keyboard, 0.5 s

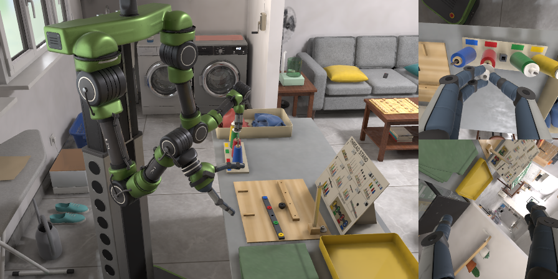R 75 702 1061, 84 50 22, 19 -65 74, 126, tips 0 -75 146, 12 74 147, -12 74 147. L 146 916 1968, -4 100 -6, -2 6 100, 2, tips 0 9 144, 12 -13 147, -12 -7 145. Base. Camera 1932, 0 45 89, 100 0 0

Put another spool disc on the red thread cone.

L> f26 x2 thumb 0 -3 -2 index 0 2 -1 middle 0 2 -1
